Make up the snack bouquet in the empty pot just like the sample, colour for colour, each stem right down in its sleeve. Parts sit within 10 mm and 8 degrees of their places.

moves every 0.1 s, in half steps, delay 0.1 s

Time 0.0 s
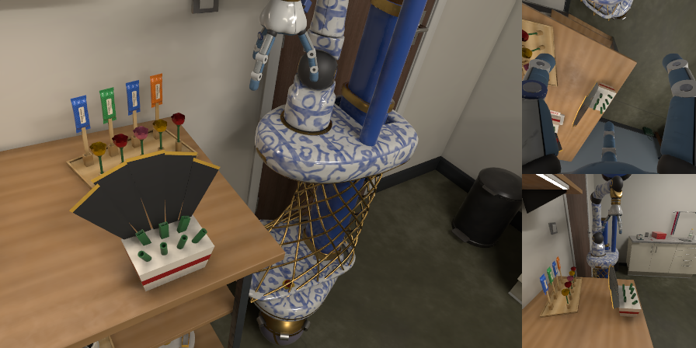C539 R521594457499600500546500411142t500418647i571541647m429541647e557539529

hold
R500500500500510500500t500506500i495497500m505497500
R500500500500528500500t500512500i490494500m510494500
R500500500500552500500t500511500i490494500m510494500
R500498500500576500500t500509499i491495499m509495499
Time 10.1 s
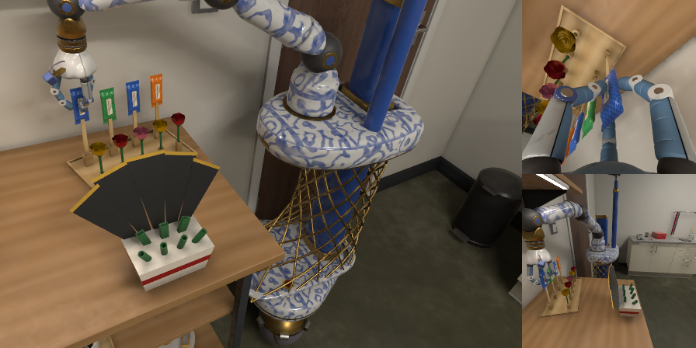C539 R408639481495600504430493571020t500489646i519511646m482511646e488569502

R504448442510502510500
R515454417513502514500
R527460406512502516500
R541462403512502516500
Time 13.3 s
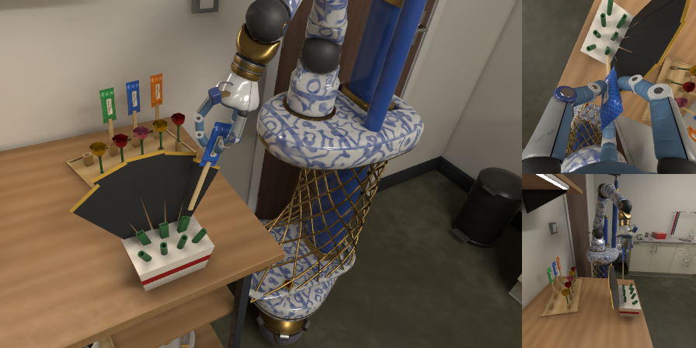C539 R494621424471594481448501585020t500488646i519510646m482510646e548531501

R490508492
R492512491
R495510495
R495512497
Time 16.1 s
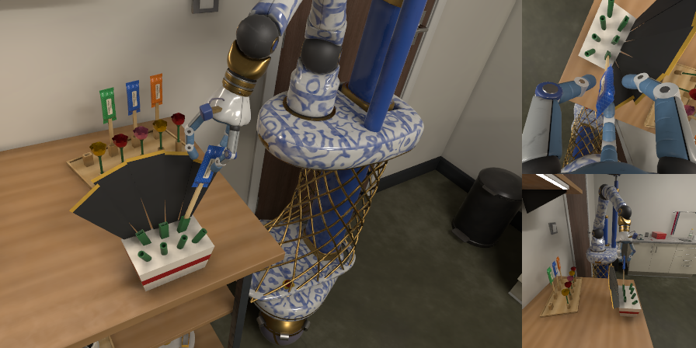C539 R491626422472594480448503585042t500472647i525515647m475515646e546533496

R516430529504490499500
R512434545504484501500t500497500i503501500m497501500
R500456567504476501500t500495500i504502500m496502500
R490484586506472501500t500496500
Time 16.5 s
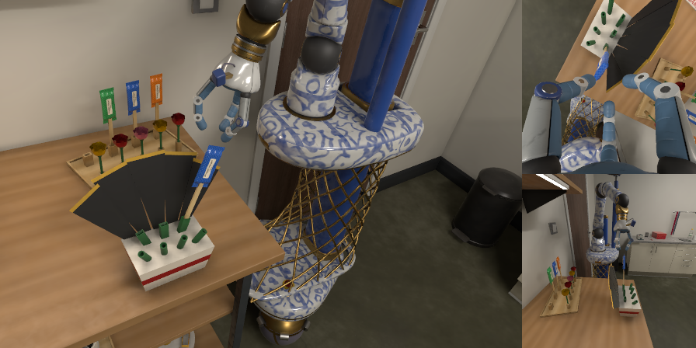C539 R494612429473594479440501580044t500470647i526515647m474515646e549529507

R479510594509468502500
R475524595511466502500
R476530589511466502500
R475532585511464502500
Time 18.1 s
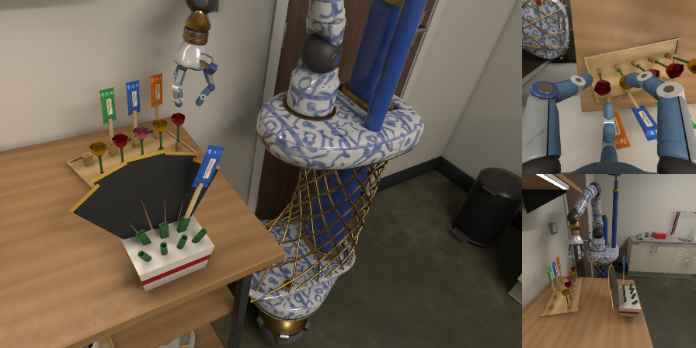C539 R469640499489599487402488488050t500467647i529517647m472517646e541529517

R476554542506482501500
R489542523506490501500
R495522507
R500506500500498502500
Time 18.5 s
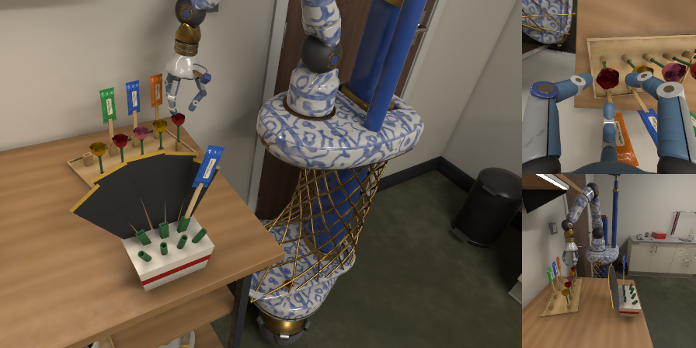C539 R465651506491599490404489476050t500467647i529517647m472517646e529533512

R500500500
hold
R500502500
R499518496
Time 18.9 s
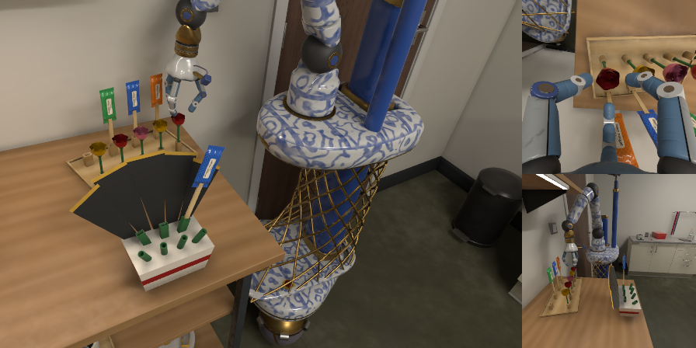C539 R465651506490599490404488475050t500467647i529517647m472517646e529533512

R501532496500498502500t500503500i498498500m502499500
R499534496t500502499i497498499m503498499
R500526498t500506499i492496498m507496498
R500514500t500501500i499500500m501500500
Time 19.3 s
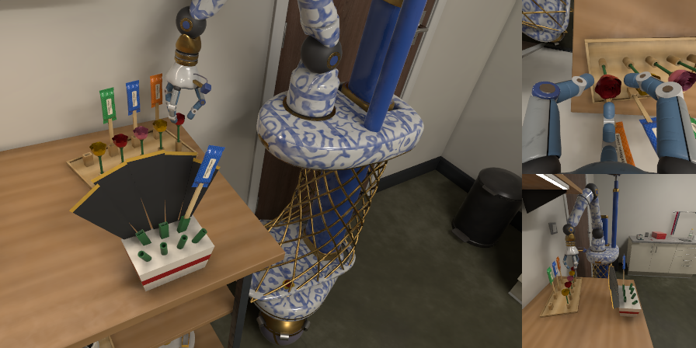C539 R465657505490599490404487474045t500469646i527515646m473515646e526534511

Rt500503499i497498499m503498499
Rt500499501i502501501m498501501
Rt500501501i499499501m500500501
Rt500503501i498499501m502499501
Rt500504500i497498500
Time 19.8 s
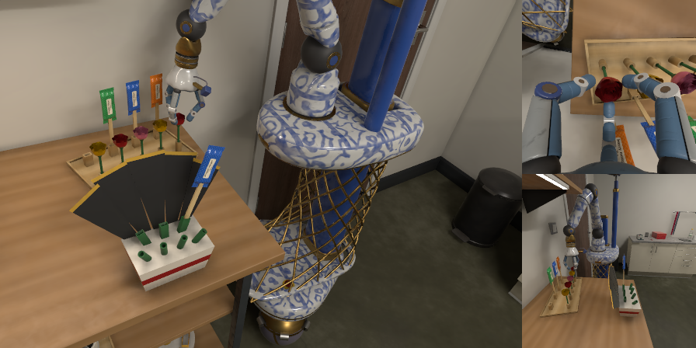C539 R465658505489599490404487474041t500471647i524514646m475515646e524535510

Rt500505500i496498500m504498500
Rt500505500i496498500m504498500
Rt500502499i497498499m503498499
Rt500505498i493496497m507495497
Rt500508496i489493494m511493494
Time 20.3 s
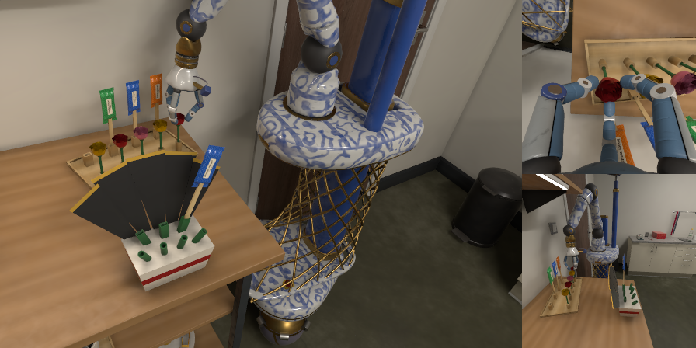C539 R465658505489599490404487474034t500475647i522513647m478513647e524535510

Rm511494495
Ri490494496
Ri491495496
Rt500506498i493496497m508496497
Rt500504499i494497498m506497498
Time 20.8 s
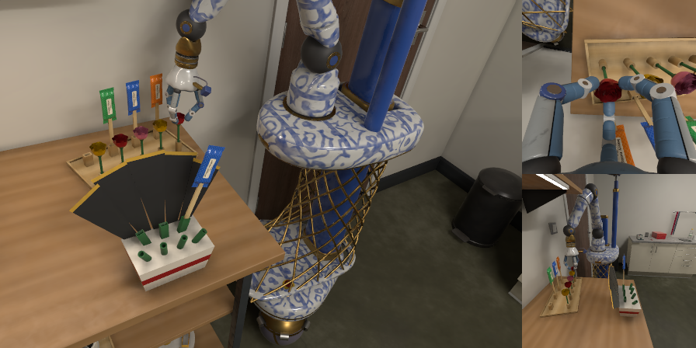C539 R465658505489599490404487474031t500477646i520511646m479512646e524535510

R500496500m505497498
R500478500
R500458500
R502438498
R505424493
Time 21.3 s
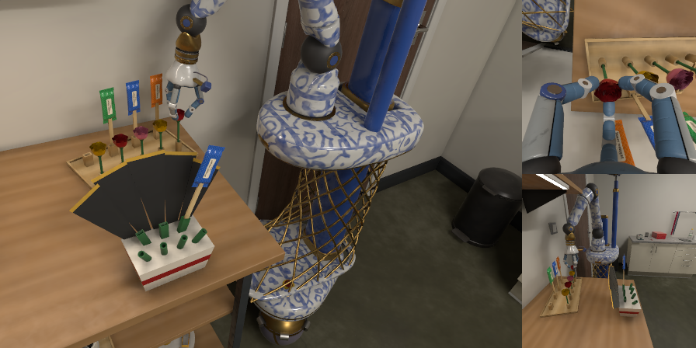C539 R465654506489599490404487474032t500476646i520512646m479512646e528534511

R519416475498500502500
R537416455499502506500t500506497i493496497m507496497
R550426438498504509500t500507497i492496497m508495497
R556438427498504509500i491495496m509495496
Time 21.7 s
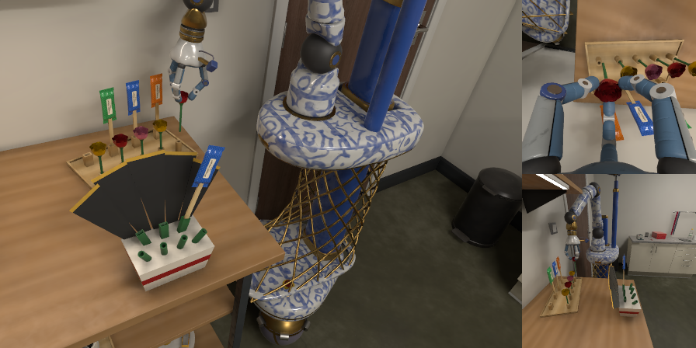C539 R469637501487599490404484475031t500476646i520511646m479512646e542528519

R557446420498504511500
R558448416496504511500
R555448415496504511500
R553448413496504511500
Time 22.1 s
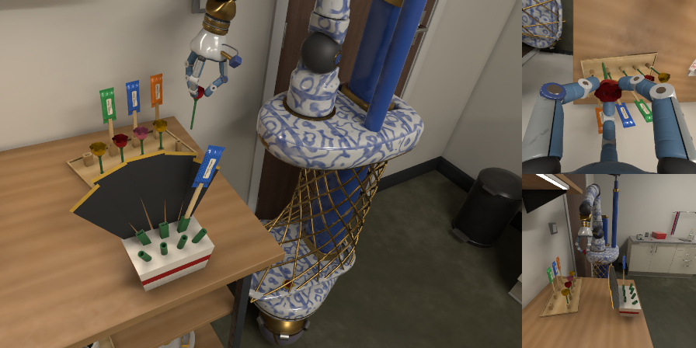C539 R480624484478597489406476478030t500477646i520511645m479512645e555526530

R551448411497504513500
R549448412497504513500
R548450410497504513500
R550456408497506513500
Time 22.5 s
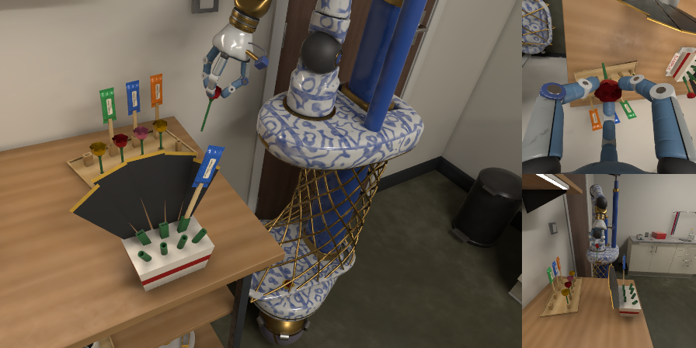C539 R491613465467594488408466481030t500477646i520511645m480512645e559527532

R551470405497506513500
R553484405497504513500
R553506403499504513500
R551526405499504513500t500506498i493496498m507496498
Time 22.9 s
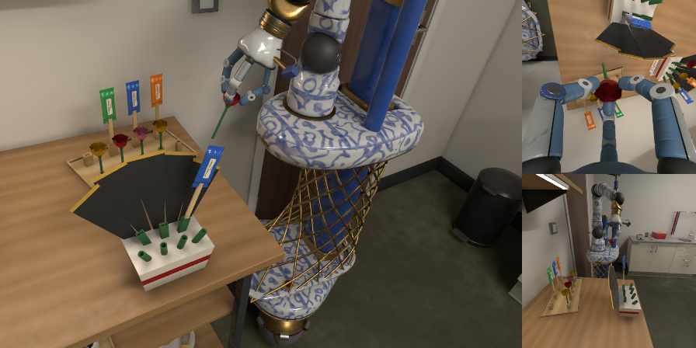C539 R502606445458590488411456486030t500477646i520511645m480512645e558526525

R542548407497504513500t500507497i492496497m508495497
R528560410496504511500
R512568412498504511500
R498570413498502511500
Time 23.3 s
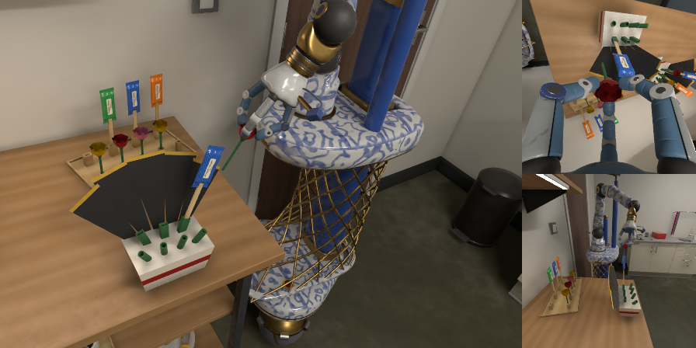C539 R510614425449585489415448489030t500477646i520512646m479512646e552529506

R486568415498502509500e487544402
R477560423497502507500
R478546443497500507500
R480534463
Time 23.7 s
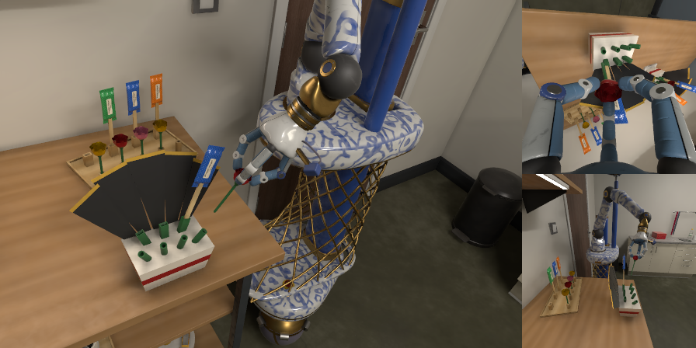C539 R508628407444582490418443491030t500477645i520512646m479512646e548538485

R486518484
Rt500505498i493496497m507496497
Rt500503499i495497498m505497498
hold
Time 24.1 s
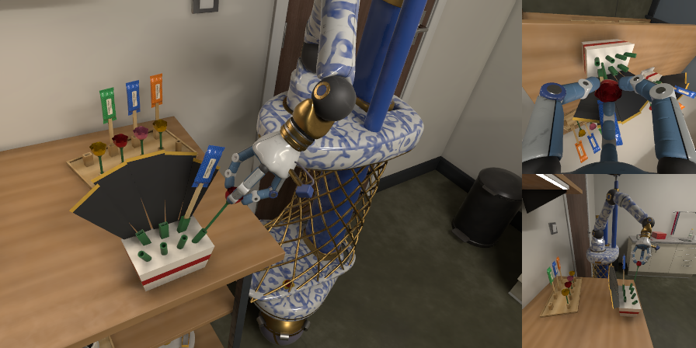C539 R506633402443581489419442492030t500477645i520512646m479512646e547542480

R500498500
hold
R501502504
R502506508
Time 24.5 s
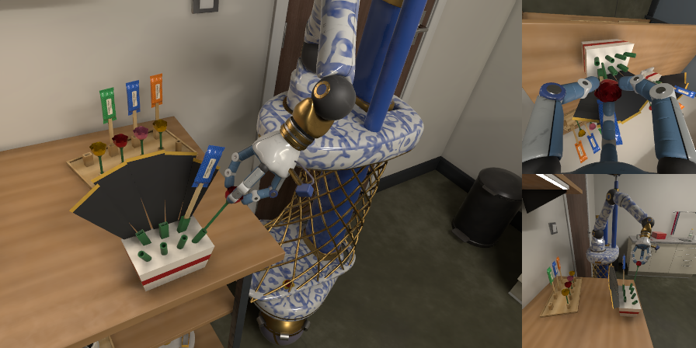C539 R506632402443581489419442492031t500476646i520511646m479512646e547542480

R503508512500502500500
R503508514
R502508510
R499510504
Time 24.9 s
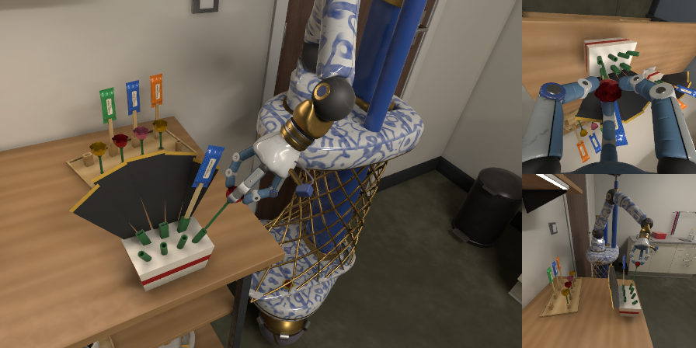C539 R506634404443581489419442492031t500476646i520511646m479512646e547541480

R494512501
R490514500
R488520501500500502500
R487528499
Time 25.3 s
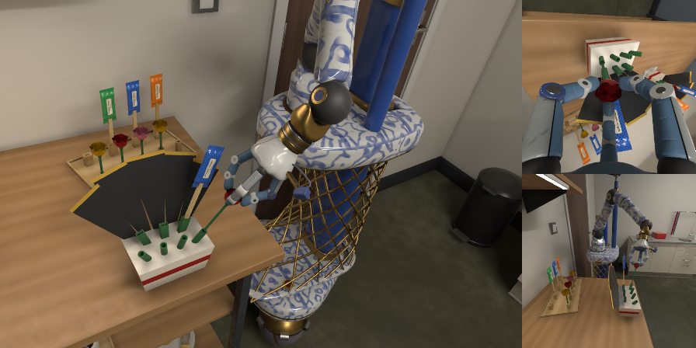C539 R505637405442581489419442492031t500476646i520511646m479512646e547543479

R487532499501500504500
R490530500499500506500
R494522501
hold
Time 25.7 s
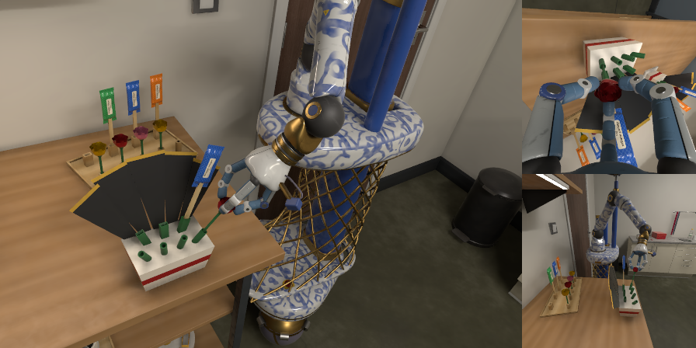C539 R502643404440579489421439492031t500476646i520511646m479512646e547545476

hold
hold
hold
Rt500502499i498498499m503499499
Rt500501500i499500500m501500500
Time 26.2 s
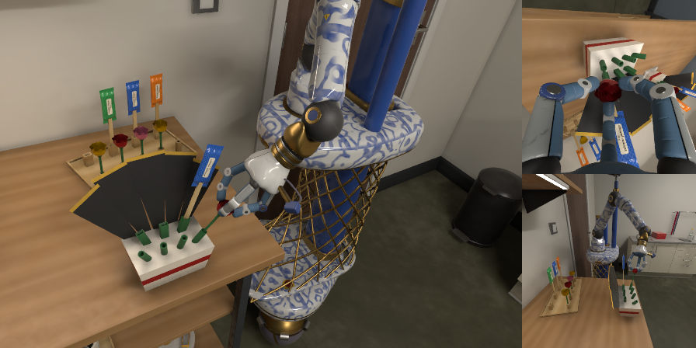C539 R502644405440579489421439492031t500476646i520511646m479512646e547545475

Rt500499500i501501500m499500500
Rt500498500i501501500m498501500
Rt500497500i502501500m498501500
Rt500497500i502501500m498501500
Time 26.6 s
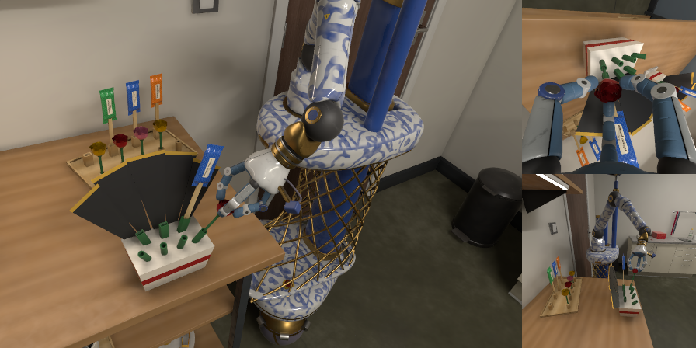C539 R502644405440579489421439492035t500474646i522512646m477513646e547545475

Rt500494500i506503500m495503500
Ri505503500
Ri505503500
hold
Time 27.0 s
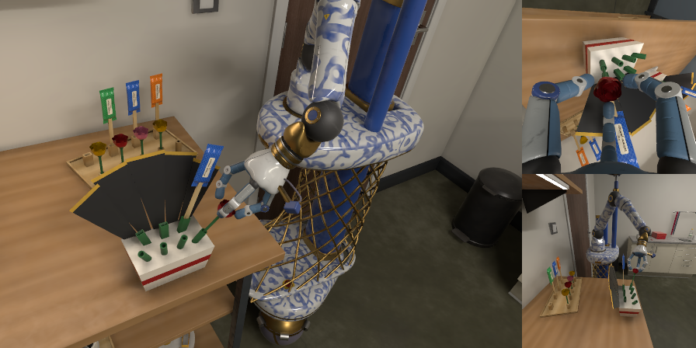C539 R502644404440579489421439492047t500468646i527515646m472516646e547545475

R504492501t500499501
R513476501
R521460510500502500500
R523448522500506498500
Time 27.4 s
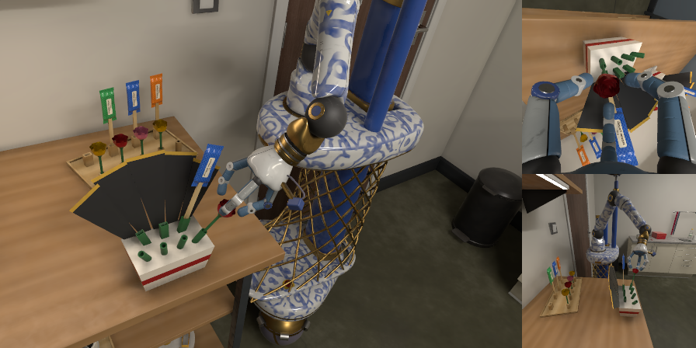C539 R504641405440579489421439492049t500467647i528516646m472516646e547544476

R522438538497510495500m500500501
R520428553496514491500
R507424562496518489500
R490426568495520487500
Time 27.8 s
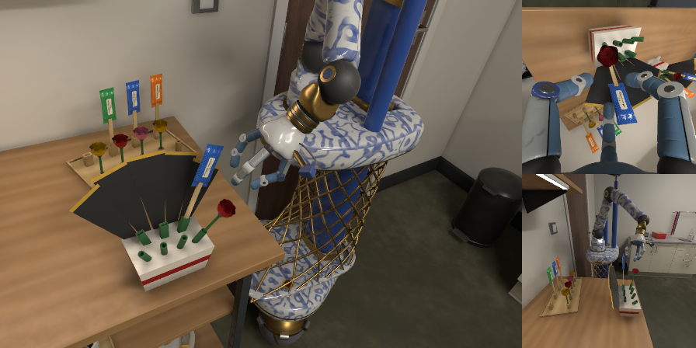C539 R508627414443581491418442500049t500467647i529516646m472516647e550537487

R468436568495522487500m500501500
R447450569495524485500
R428466564495524485500
R416486557495524485500
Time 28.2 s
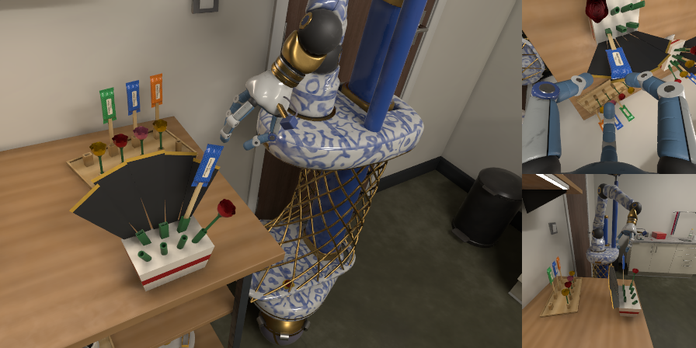C539 R501615428450587496414452516049t500467647i529516646m472517647e550531502

R410502550494524483500
R408516546494526483500
R407524542495524485500
R406528538495522487500
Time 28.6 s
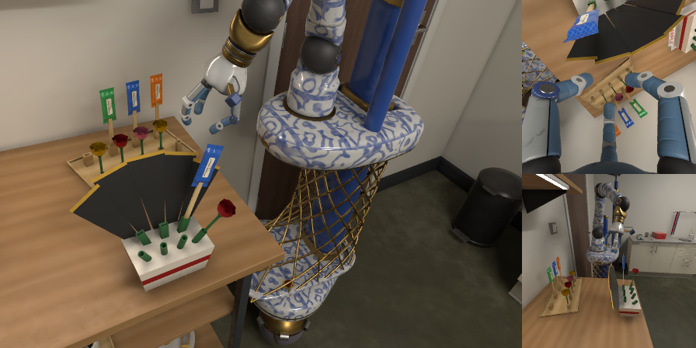C539 R482617439461592500413464534050t500467647i529516646m472517647e545530505

R407530536495522487500
R407534536495522487500
R411534533496518489500
R416532530496514491500
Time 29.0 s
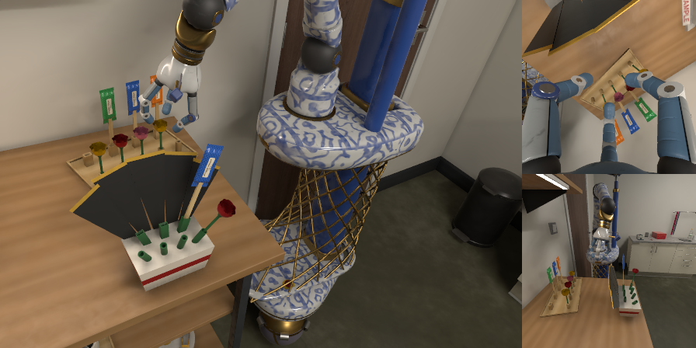C539 R460624448473596503417475549050t500467647i529516646m472517647e532536500

R430528527497510495500
R449522519499508496500
R472512512500504498500
R489504504
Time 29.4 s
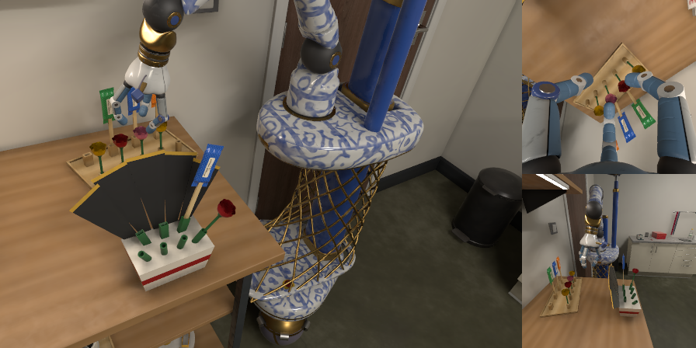C539 R449629452477597503419479555050t500467647i529516646m472517647e523540497

hold
hold
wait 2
R500500502
R499500504 B500501500
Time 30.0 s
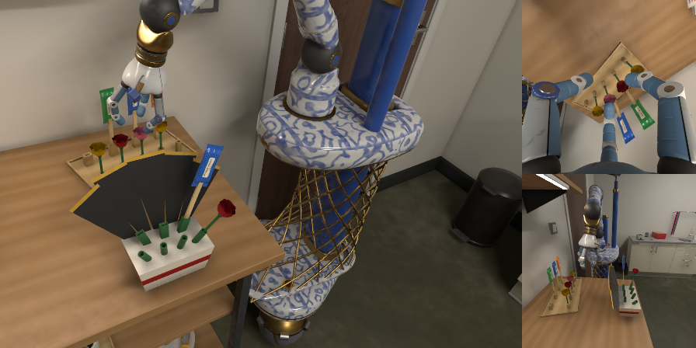C539 R449629452477597503419479555050t500467647i529516646m472517647e523540497

B500502500
R499498504 B501503500
R499500506 B501504500
R496500509 B501504500
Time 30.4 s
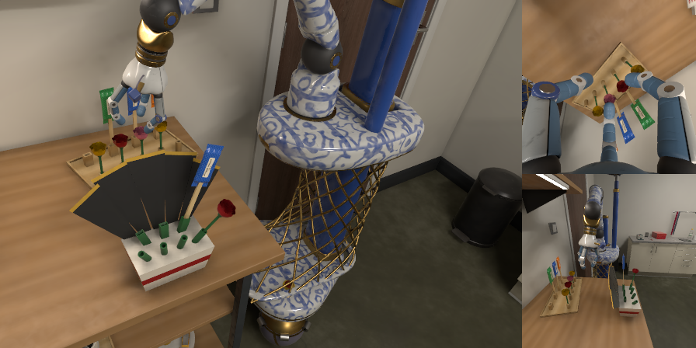C539 R449629452476597503419479555050t500467647i529516646m472517647e524540497

R498500509 B500504500
R496498511 B501505500
R496500511 B501506500
R496500511 B501507500
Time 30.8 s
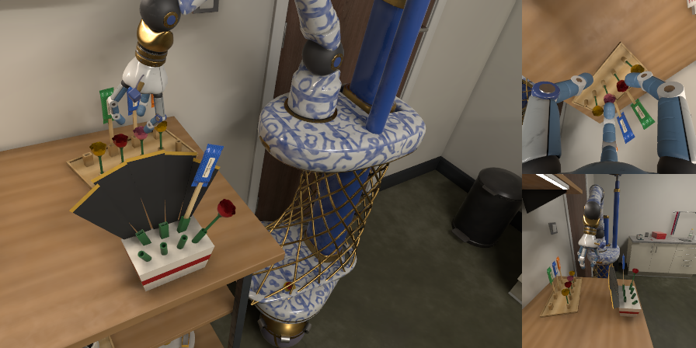C539 R449629453476597503419479555050t500467647i529516646m472517647e524539496

R495500513 B501507500
R495498515 B501508500
R495500515 B501508500
R496500517 B502509500
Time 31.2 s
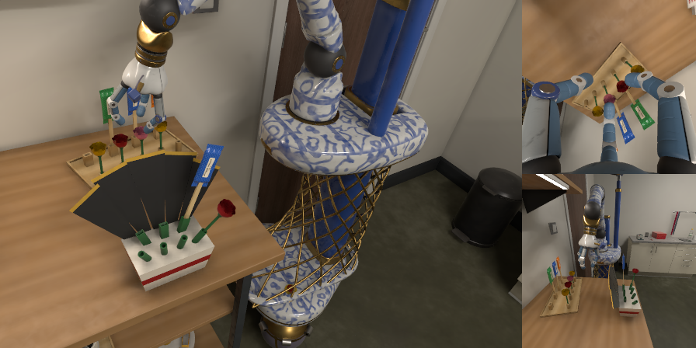C539 R449629452477597503419479555050t500467647i529516646m472517647e525539494

R494498520 B502509500
R492500520 B502510500
R494500520 B502510500
R494500522 B502511500
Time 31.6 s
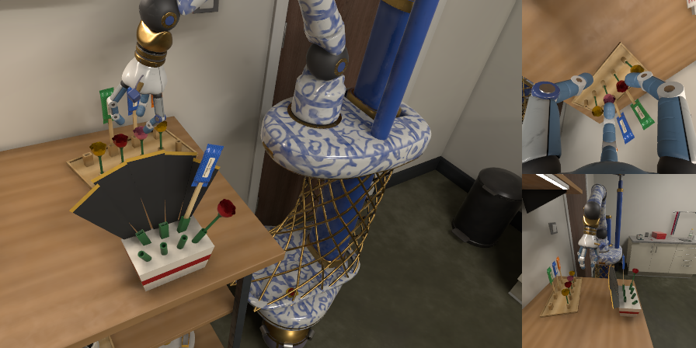C539 R449629453476597503419479555050t500467647i529516646m472517647e526538492

R492500522 B502512500
R493498524 B502512500
R492498522 B502513500
R491500526 B502513500
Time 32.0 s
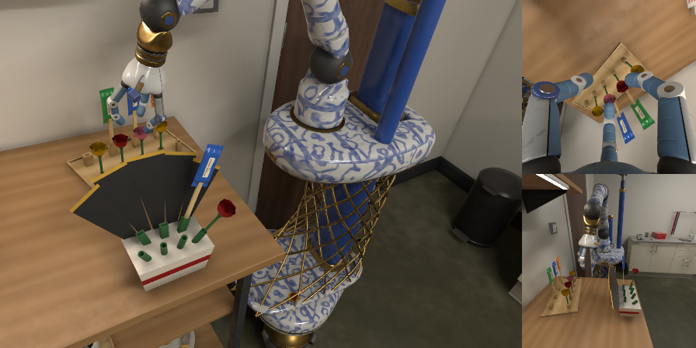C539 R449629452476597503419479554050t500467647i529516646m472517647e528538489

R493500526 B502514500
R493500526 B502514501
R491498526 B502514500
R490500529 B502514500
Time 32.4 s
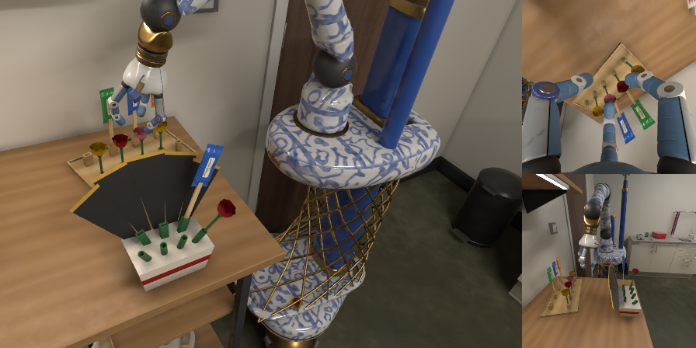C539 R449629452476597503419479554050t500467647i529516646m472517647e530537486

R490500529 B503515500
R492500528 B503516500
R492500528 B503516500
R490500531 B502516500
